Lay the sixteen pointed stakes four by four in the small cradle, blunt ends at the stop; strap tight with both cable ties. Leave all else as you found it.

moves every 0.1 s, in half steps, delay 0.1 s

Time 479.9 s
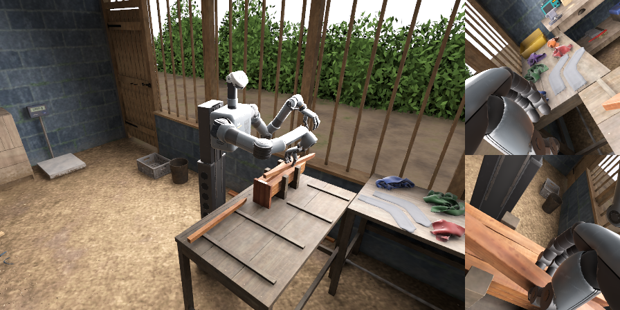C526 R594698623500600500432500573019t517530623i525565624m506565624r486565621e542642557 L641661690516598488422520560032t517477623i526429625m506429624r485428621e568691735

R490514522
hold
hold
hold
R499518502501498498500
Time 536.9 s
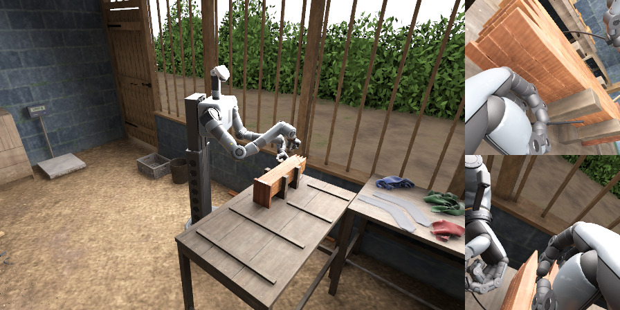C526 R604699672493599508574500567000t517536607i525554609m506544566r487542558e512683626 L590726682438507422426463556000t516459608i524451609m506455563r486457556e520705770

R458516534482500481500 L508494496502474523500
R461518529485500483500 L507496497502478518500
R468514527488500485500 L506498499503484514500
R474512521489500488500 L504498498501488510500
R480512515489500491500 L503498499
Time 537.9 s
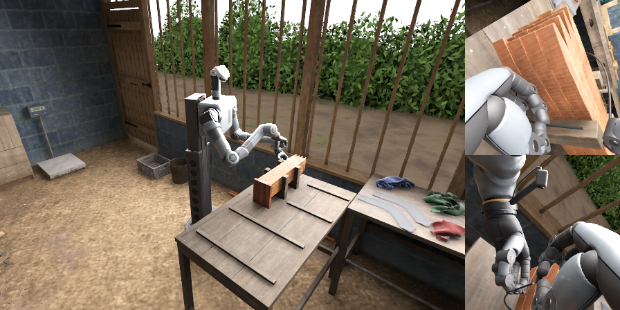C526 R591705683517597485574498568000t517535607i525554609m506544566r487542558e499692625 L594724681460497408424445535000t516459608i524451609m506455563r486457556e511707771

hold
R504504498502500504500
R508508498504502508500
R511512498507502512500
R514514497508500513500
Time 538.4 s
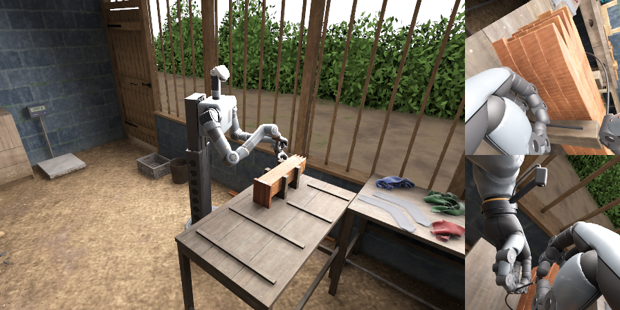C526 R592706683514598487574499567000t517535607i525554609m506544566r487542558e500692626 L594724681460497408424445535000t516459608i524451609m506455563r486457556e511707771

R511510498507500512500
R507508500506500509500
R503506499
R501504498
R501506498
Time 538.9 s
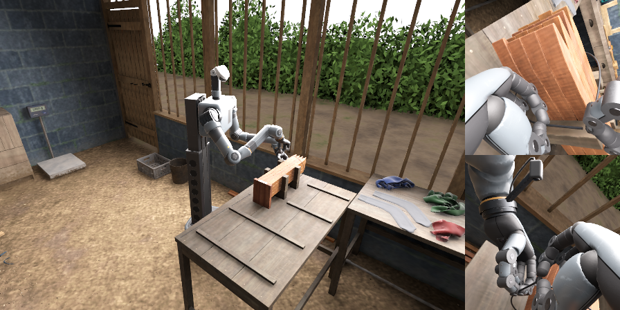C526 R594708683505600492574502567000t517535607i525554609m506544566r487542558e503691627 L594724681460497408424445535000t516459608i524451609m506455563r486457556e511707771

R501510498
R500510500
R500510500
R498510499
R498510499
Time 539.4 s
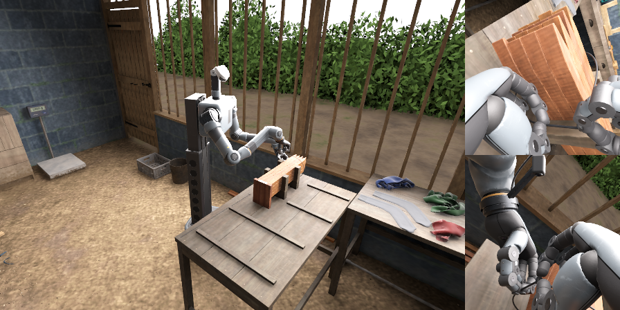C526 R594711683505600492574502567000t517535607i525554609m506544566r487542558e502691627 L594724681460497408424445535000t516459608i524451609m506455563r486457556e511707771

R501512498
R501512498
R500512500
R500512500
R500512500
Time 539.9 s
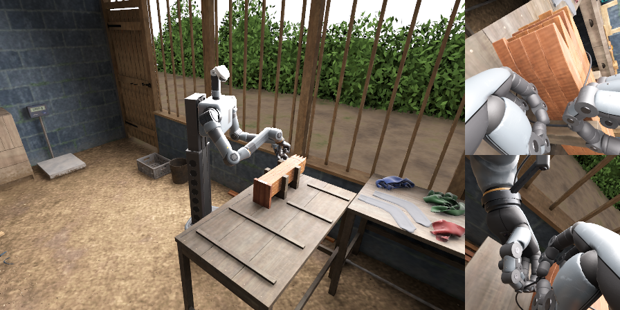C526 R594714682505600492574502567000t517535607i525553609m506544566r487542558e501692627 L594725681460497408424445535000t515459608i524451609m506455563r486457556e511707771

R498510499
R498506499
hold
R500502500
hold
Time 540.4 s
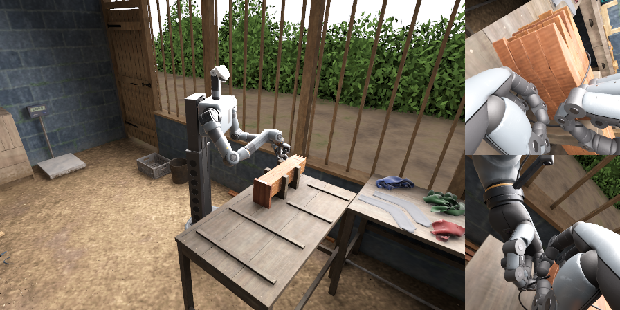C526 R594715682505600492574502567000t517535607i525553609m506544566r487542558e501692627 L594725681460497408424445535000t515459608i524451609m506455563r486457556e511707771

hold
R500502500t501505498m500501499r500500499
R500506500
R501508498m500501498
R501510498r500501499
R500510500
R500510500
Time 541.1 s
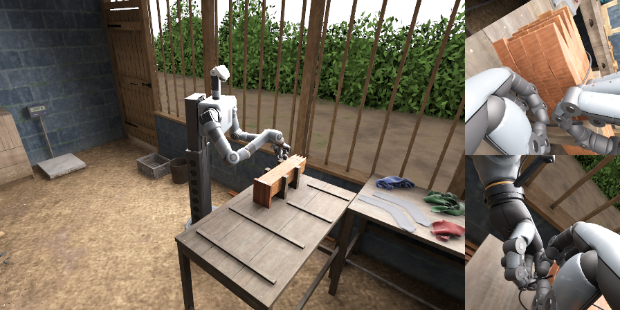C526 R595717682505600492574501567000t517535607i525553609m506545564r486542557e500692627 L594725681460497408424445535000t515459608i524451609m506455563r486457556e511707771

R498510499
R498512499
R499512497
R501510498
R501508498
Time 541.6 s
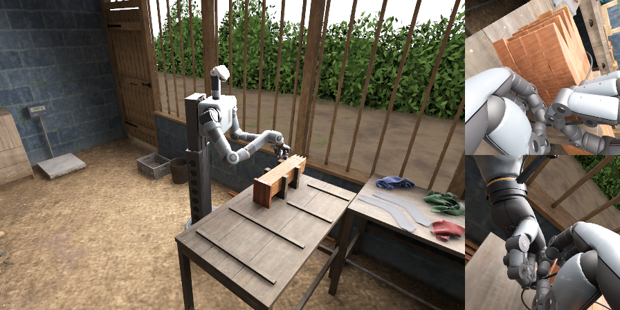C526 R594718682505600492574501567000t517535607i525553609m506545563r486543557e500693627 L594725681460497408424445535000t515459608i524451609m506455563r486457556e511707771

R500506500
hold
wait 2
Rt501504498m500500501
Rt501501499i500501499m500499504r500498504
R498502499t501497500i501506500m500499508r500497507
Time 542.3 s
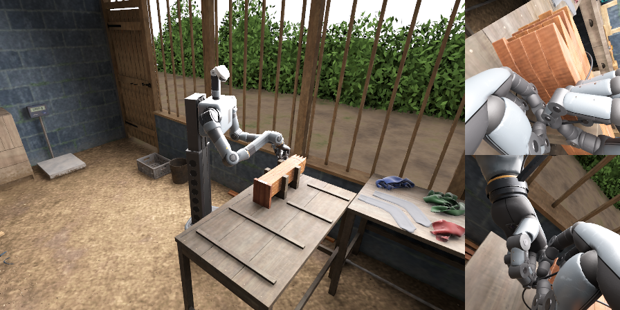C526 R595719682505600492574501567000t517535607i525553609m506545564r486543557e500693628 L594725681460497408424445535000t515459608i524451609m506455563r486457556e511707771

Rt500495500i501508500m500499510r500496508
Rt500495501i501508501r500499506
Rr500500504
Ri500501500r500501502
hold
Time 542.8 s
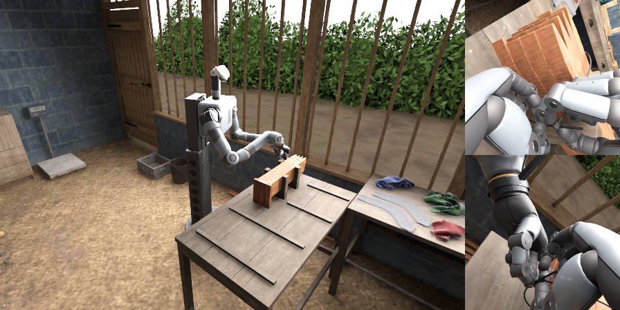C526 R594720682505600492574502567006t517530608i525563609m506544574r487540566e500693627 L594724681460497408424445535000t515459608i524451609m506455563r486457556e511707771

hold
hold
hold
hold
R503492499 L500498500
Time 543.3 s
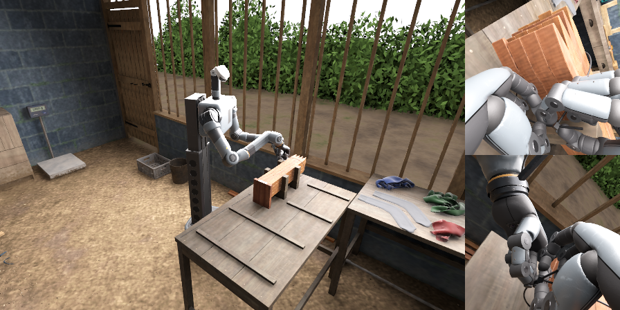C526 R594720682505600492574502567007t517530608i525562609m506544575r487540567e500693627 L594724681460497408424445535000t515459608i524451609m506455563r486457556e511707771

R505476496
R511458491499506497500 L500498500
R518446481499514494500 L500496500502500501500
R521450476500520493500 L500494500
R522464474502528494500 L501492498502498501500
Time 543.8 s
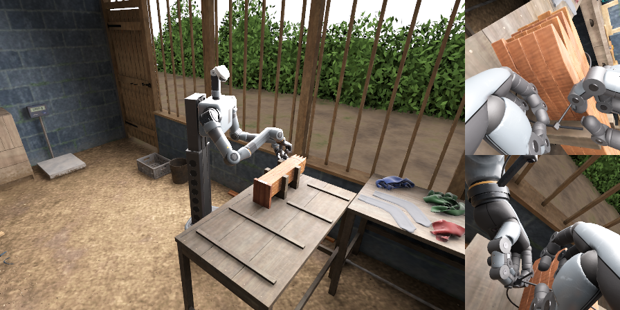C526 R598710679507599492579500562007t517530608i525562609m506544575r487540567e502691627 L594724681460497408424445535000t515459608i524451609m506455563r486457556e511707771

R522478478504532498500 L501490498
R519488482506532502500 L499486497502496504500
R516492484507532504500 L499486497
R514494486508534506500 L501486498501498503500
R514496486507532504500 L500488500502498501500
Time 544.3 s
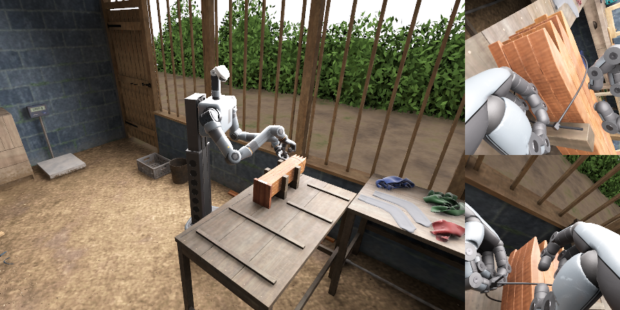C526 R603705673504600495593498536007t517530608i525562609m506544575r487540567e504691629 L594721681462498407425443532000t515459608i524451609m506455563r486457556e510707771

R514496486507528504500 L500490500502496501500
R512496489505524503500 L499492497501498503500
R508496491503518502500 L499492497501498503500
R503498495502512501500 L500494500
hold
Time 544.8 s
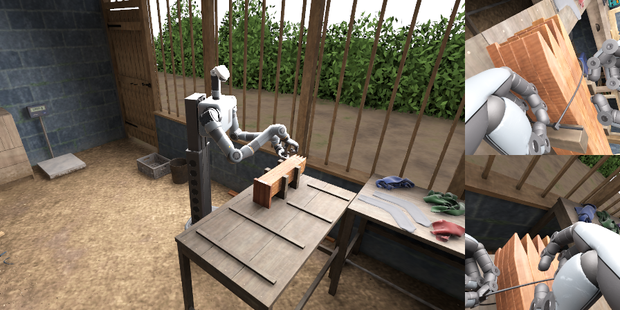C526 R606705670500600500599500513007t517530608i525562609m506544575r487540567e506691633 L595718680465498407425441530000t515459608i524451609m506455563r486457556e510707771

R500500500 L500500500
hold
hold
hold
hold
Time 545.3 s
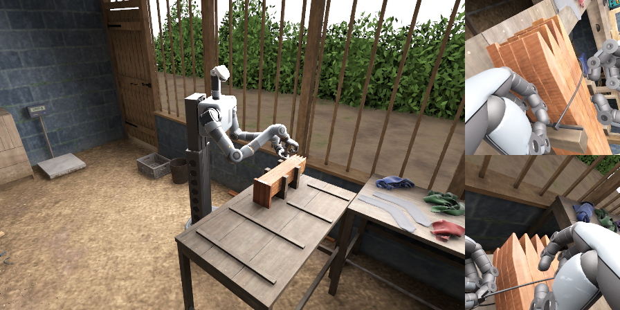C526 R606705670500600500599500512007t517530608i525562609m506544575r487540567e506691633 L595718680465498407425441530000t515459608i524451609m506455563r486457556e510707771

hold
hold
R500506500499504497500
R499512502496508495500
R498518503492512490500
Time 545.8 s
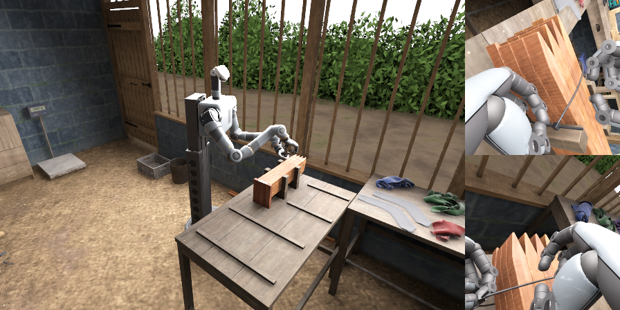C526 R606705670501600499599499510007t517530608i525562609m506544575r487540567e506691633 L595718680465498407425441530000t515459608i524451609m506455563r486457556e510707771

R499520502492514487500
R499518502492512490500
R499514502494508494500
R499506502498504496500
R500502500
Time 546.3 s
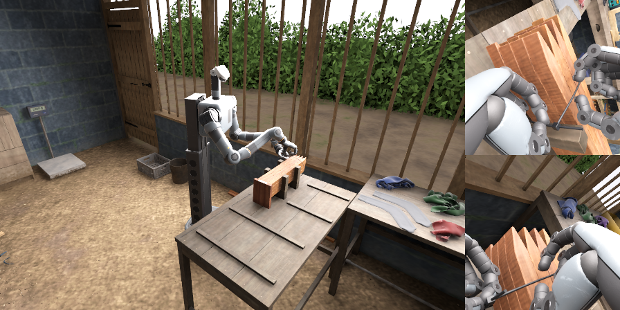C526 R606710671509599492600491501007t517530608i525562609m506544575r487540567e502694635 L595718680465498407425441530000t515459608i524451609m506455563r486457556e510707771

hold
hold
Rt500504500i500497500
Rt500506500i500495500
hold
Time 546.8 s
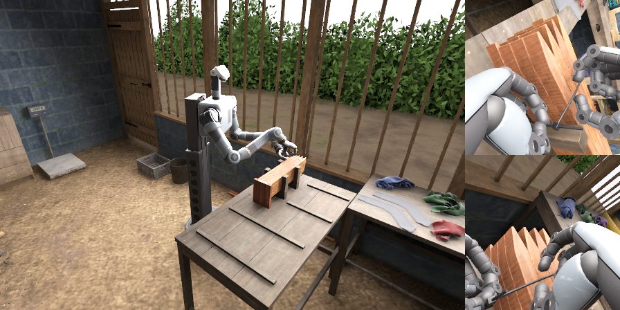C526 R606710670509599492600491500004t517532608i525561609m506544575r487540567e502695635 L595718680465498407425441530000t515459608i524451609m506455563r486457556e510707771

Ri500495500
Rt500502500i500495500
Rt500503500i500495500
Rt500503500i500495500
Rt500504500i500495500
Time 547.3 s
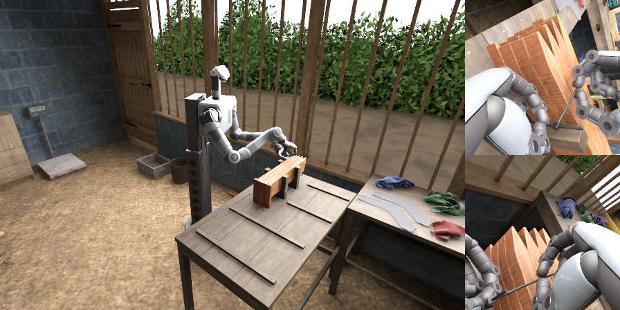C526 R606710670509599492600491500000t517537608i524553609m506544575r487540567e502695635 L595718680465498407425441530000t515459608i524451609m506455563r486457556e510707771

Rt500504500i500495499
Rt500505500
Rt500506499
Rt500501499i500499499
Rt501504497i500495497r500500499
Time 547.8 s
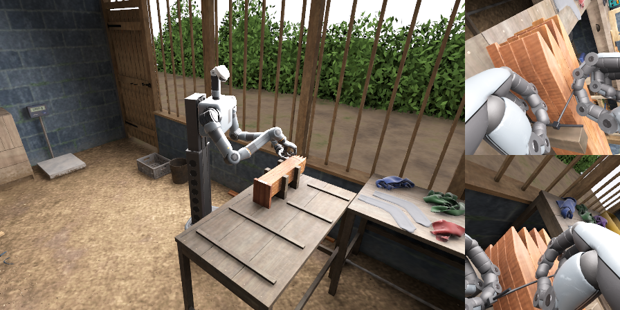C526 R606710670509599492600491500000t517540609i524550610m506544575r487540567e502695635 L595718680465498407425441530000t515459608i524451609m506455563r486457556e510707771

Rt502507495i500493495m500500497r500500497
Rt502510495i499491494
Rm500500497r500500497
Rm500500497r500500497
Rm500500497r500500497
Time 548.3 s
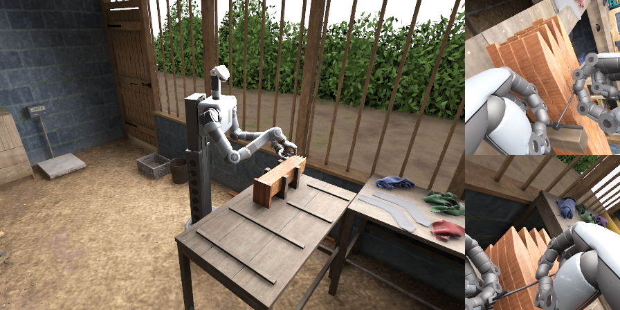C526 R606710670509599492600491500000t516541608i524549609m506544571r487540563e502695635 L595718680465498407425441530000t515459608i524451609m506455563r486457556e510707771

Rm500500497r500500497
Rm500500497r500500497
Rm500500497 Lt503495496i500504496m500501502r500500502
Rm500500497r500501498 Lt502503499i500495499m500500506r500502506
Rm500500497r500501498 Lt502509499i501488500m500501510r500501507
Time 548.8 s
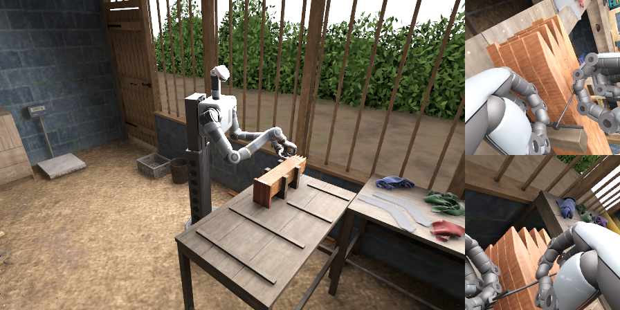C526 R606710670509599492600491500000t516541608i524549609m506544567r487540559e502695635 L595718680465498407425441530000t515460608i524451608m506455564r486458557e510707771

Lt502510501i501487501m500499507r500500507
Rm500501498r500501499 Lt501508501m500500505r500501505
Li500496500m500500503r500501504
Rr500501499 Lt500501500
Rr500501499
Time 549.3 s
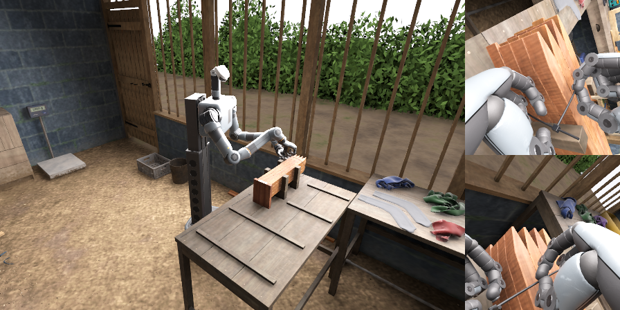C526 R606710670509599492600491500000t516541608i524549609m506545563r487542557e502695635 L595718680465498407425441530007t518470608i525437609m506456574r487460566e510707771

Li500501500
hold
L500498500
L501498503
L505496518501502498500
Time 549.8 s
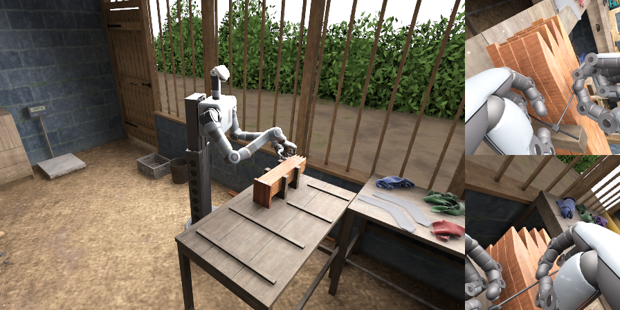C526 R606710670509599492600491500000t516541608i524549609m506545563r486543556e502695635 L595718680465498407425441530006t517470608i525438609m506456575r487460567e510707771

L512494532498502496500
L513478531493504488500
L509462518489508481500
L504460508487508479500
L503470502491506484500
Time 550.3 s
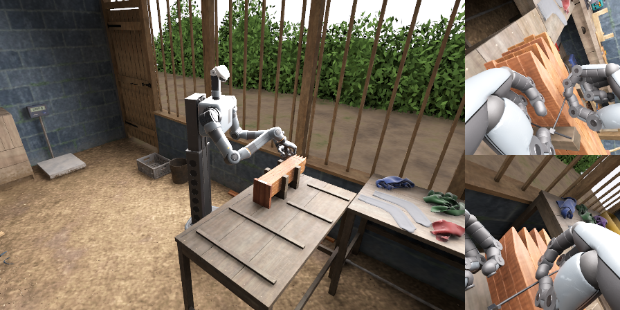C526 R606710671509599492600491500000t516541608i524549609m506545563r486543556e502695635 L597712686460497408421451536006t517470608i525438609m506456575r487460567e511706774

L502482501497504491500
hold
hold
hold
hold
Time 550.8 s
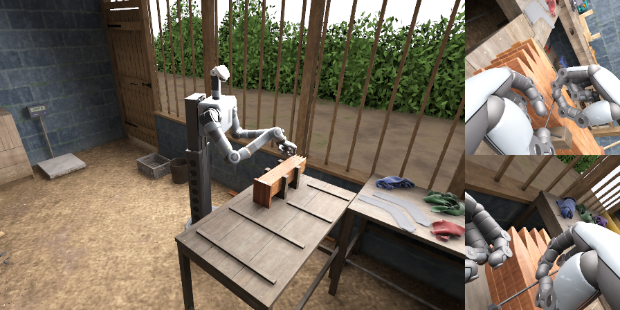C526 R606710671509599492600491500000t516541608i524549609m506545563r486543556e502695635 L597709687458497409419456539006t517470608i525438609m506456575r487460567e512706774

hold
hold
hold
hold
hold
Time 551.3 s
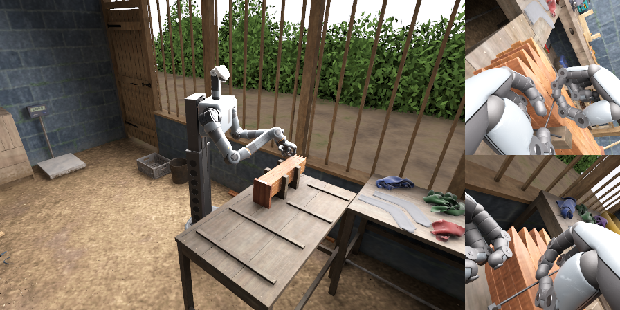C526 R606710670509599492600491500000t516541608i524549609m506545563r486543556e502695635 L597709687458497409419456539006t517470608i525438609m506456575r487460567e512706774

hold
hold
hold
hold
hold
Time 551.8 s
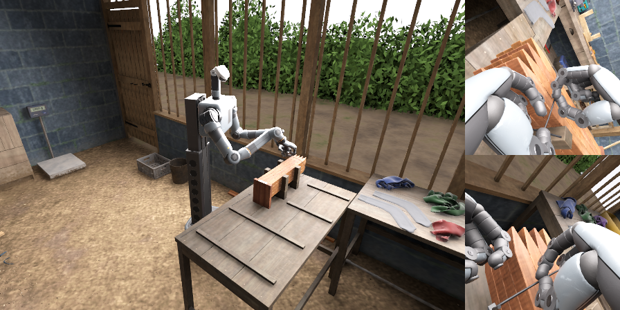C526 R606710670509599492600491500000t516541608i524549609m506545563r486543556e502695635 L597709687458497409419456539006t517470608i525438609m506456575r487460567e512706774

L500500500498500499500
L498500496496500495500
L496502492497500491500
L493504488494498484500
L491506484492498480500
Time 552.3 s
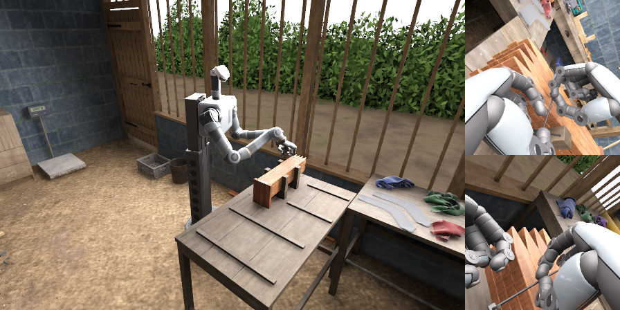C526 R606710670509599492600491500000t516541608i524549609m506545563r486543556e502695635 L597709685458497409417462540006t517470608i525438609m506456575r487460567e512706774

L488506482490498479500e491502496
L487506479492500480500e497500508
L488504478496500488500e499500504
L488500475498500496500e496502495
L491498484
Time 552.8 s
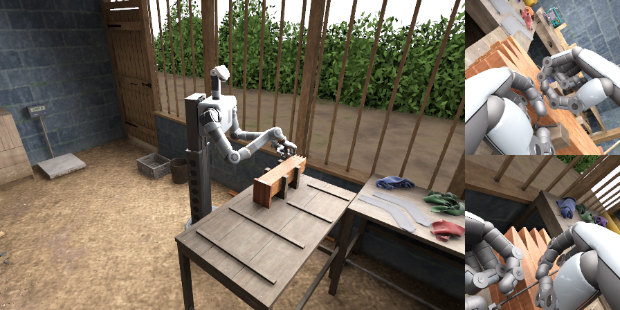C526 R606710671509599492600491500000t516541608i524549609m506545563r486543556e502695635 L594711680458498409412478541006t517470608i525438609m506456575r487460567e510707773

hold
L500500500
hold
Lt500498500i500502500
R500500500 Lt500495500i500505500
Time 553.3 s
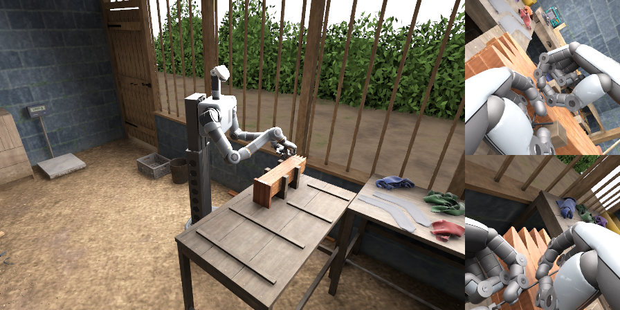C526 R606710671509599492600491500000t516541608i524549609m506545563r486543556e502695635 L593711679458498409412478541006t517470608i525438609m506456575r487460567e510707772

hold
Lt500496500i500505500
Lt500497500i500505500
Lt500497500i500505500
Lt500497500i500505500
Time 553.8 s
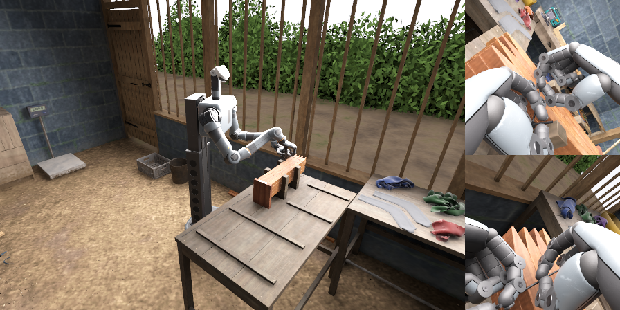C526 R606710671509599492600491500000t516541608i524549609m506545563r486543556e502695635 L593711679458498409412478541000t517464608i525446609m506456575r487460567e510707772

Lt500496500i500505500
Lt500495499i500505499
Lt500495499i500505498
Lt500494499
Lt500497499i500501499
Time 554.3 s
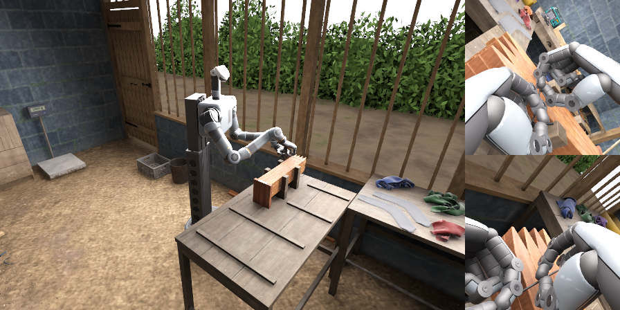C526 R606710671509599492600491500000t516541608i524549609m506545563r486543556e502695635 L593711679458498409412478541000t517461608i524450609m506456575r487460567e510707772

Lt501497498i500504498r500500499
Lt502494496i500507495m500500497r500500497
Lt502491495i499509494
Lm500500497r500500497
Lm500500497r500500497
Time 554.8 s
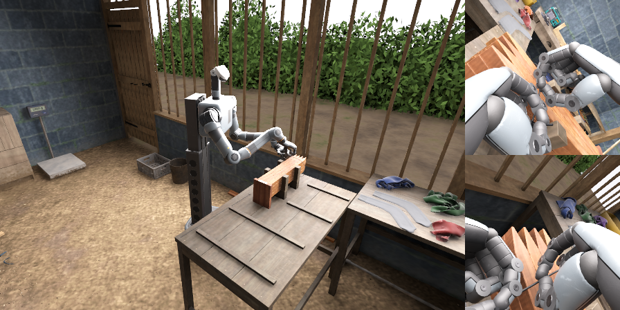C526 R606710671509599492600491500000t516541608i524549609m506545563r486543556e502695635 L593711679458498409412478541000t516460608i524451608m506456572r487460564e510707772

Lm500500497r500500497
Lm500500497r500500497
Lm500500497r500500497
R501500498 L498498503496500495500m500500497
R505502496501500503500 L493496507491502489500m500500497r500499497
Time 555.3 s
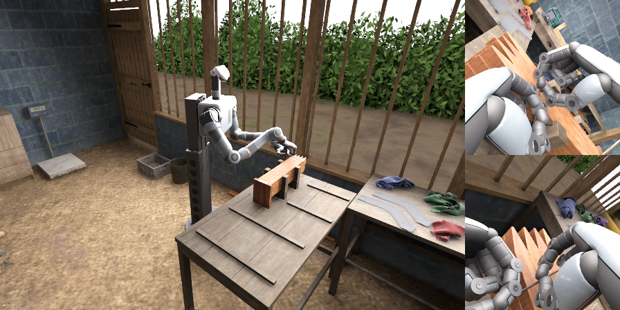C526 R606710670509599492600491500000t516541608i524549609m506545563r486543556e502695635 L593711679458498409412478541000t516459607i524452608m506456568r487460560e510707772

R507502493 L491494511483506482500m500500497e499500504
R507500493502502501500 L488492514478506478500m500500497e506498509
R508500491503502502500 L489492517478506476500m500499498r500499499e504498501
R511500491 L486492517476508474500e505498496
R513502487502500504500 L484492516476508474500r500499499e511498498
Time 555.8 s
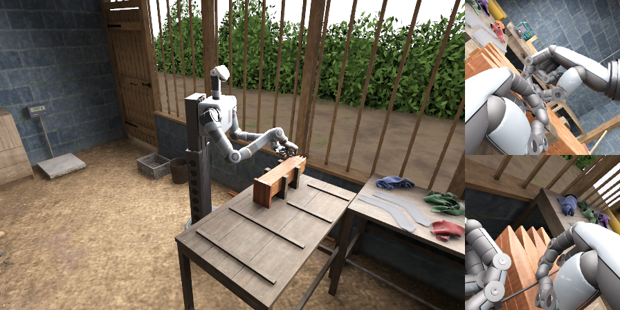C526 R608710669507600494600493499000t515541608i524549609m506545563r486543556e503694635 L590708682453491412412503547000t514457607i524451609m506455563r487458557e509707773

R513502485504500505500 L486494517477508473500e515498503
R512502489505500503500 L489494517478506471500e520496499
R512502489503502502500 L488494514481506471500e520496492
R511502491502502504500 L487498513482508469500e524494492
R508502491502500504500 L488498511482508469500i499508495e531492497
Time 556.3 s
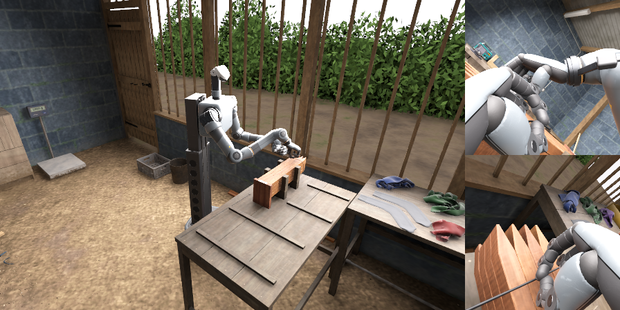C526 R611711666503600497600497499000t515542607i524548608m506545563r486543556e506692635 L586707686444488418420535549000t514457607i524451609m506455563r486457556e514706772

R508502491503500502500 L488498511485508468500e528492495
R506500492503500502500 L485500512488508468500e523494487
R503498495 L485500512488506468500e522494486
R502498497502500501500 L484498509488506471500t505493496
R502498497 L486496507491506474500
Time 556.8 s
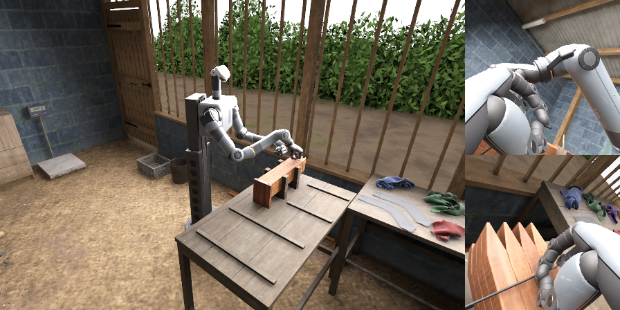C526 R614712663500600500600500499000t515542607i524548608m506545563r486543556e508690635 L584708689437496423438563547000t513458607i524451609m506455563r486457556e521704769

R499498497 L487496508495504482500i499508494
R498498499500500500500t502500500i500502500m500500501r500500501 L491494506497502491500
Rt502499500i500503500m500499505r500499505 L492496504
R496496502m500499507r500498507
Rt502501499i500499499m500499507
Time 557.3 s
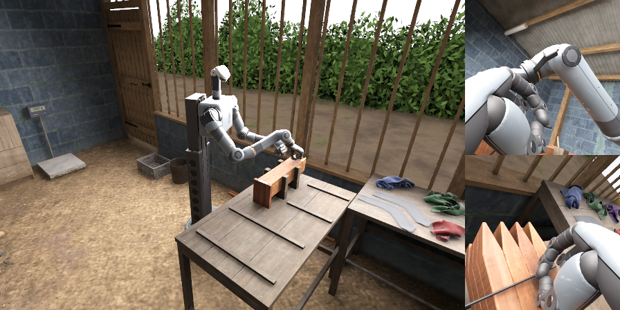C526 R614712663500600500600500499000t515541608i524551609m506544566r487542559e508690634 L583708690435499424446571546000t513458607i524452609m506455563r486457556e524703767

Rt502502499m500500503r500499502
Rm500500499
R495496504r500500499
R492496504t501502499
hold
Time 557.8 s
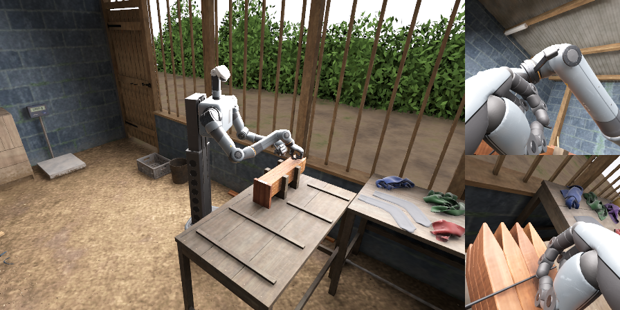C526 R614712663500600500600500499000t516541607i524551608m506544569r487541562e508690634 L583708690435499424446571546000t513458607i524452609m506455563r486457556e524703767

Rr500500499
hold
Rt501501499i500499499
Ri500500499
Rt501497499i500504500m500500502r500500502
Rt501491501i501510501m500500504r500500504
Rt501488501i501512501m500500506r500500505
R496496502
